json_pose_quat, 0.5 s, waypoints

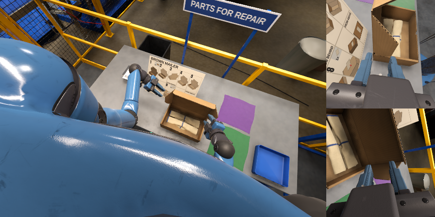R 394 -113 282, 72 29 -63, 68 -13 72, 35. L 481 218 213, 1 -77 -64, -100 -1 0, 36. Base. Camera 83 24 962, 36 17 -92, 42 -91 0
{"right": {"position": [0.394, -0.113, 0.282], "rotation": [0.168, 0.637, 0.640, 0.397], "gripper": 0.035}, "left": {"position": [0.481, 0.218, 0.213], "rotation": [0.297, 0.644, -0.638, 0.301], "gripper": 0.036}, "base": [0.000, 0.000, 0.000]}

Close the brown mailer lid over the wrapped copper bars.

{"right": {"position": [0.428, -0.203, 0.245], "rotation": [-0.103, 0.656, 0.661, 0.350]}}
